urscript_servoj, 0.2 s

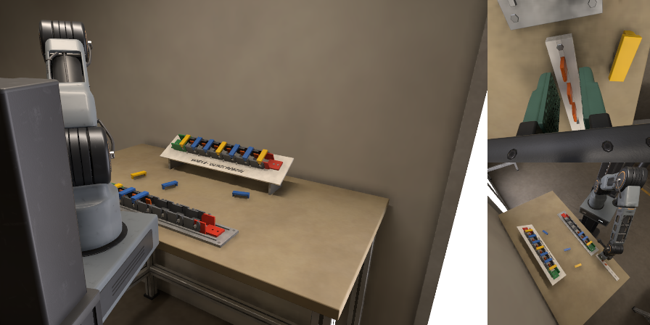R joints -33 44 95 0 42 -36, 472 271 57, 0 0 -100, -93 36 0, 23. Torso joints 566. Base. Camera -518 -398 489, 94 13 -33, 15 -99 3
servoj([-0.5807, 0.7602, 1.6513, 0.0039, 0.7320, -0.6296])
rq_move(191)
set_torso([0.566])
set_base([0.000, 0.000, 0.0000])

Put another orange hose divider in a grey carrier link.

servoj([-0.5748, 0.7721, 1.6546, -0.0059, 0.7114, -0.6194])
set_base([0.000, 0.000, -0.0001])
